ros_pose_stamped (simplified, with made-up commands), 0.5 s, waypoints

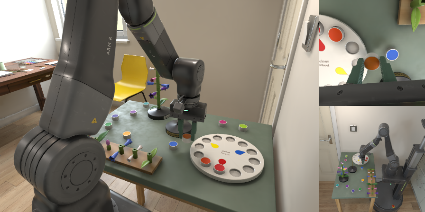R 439 -89 873, 0 1 -100, -17 99 1, 31. Base. Camera -90 -311 1258, 77 48 -43, 51 -86 -3
pose: {position: {x: 0.4390, y: -0.0887, z: 0.8729}, orientation: {x: 0.086, y: -0.996, z: -0.004, w: 0.001}}
gripper: {position: 0.0310}
base: {forward: 0.0000, left: 0.0000, turn_left: 0.000}

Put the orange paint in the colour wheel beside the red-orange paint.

pose: {position: {x: 0.4280, y: -0.1382, z: 0.8573}, orientation: {x: 0.086, y: -0.996, z: -0.001, w: 0.001}}
gripper: {position: 0.0282}
base: {forward: -0.0002, left: -0.0003, turn_left: 0.000}
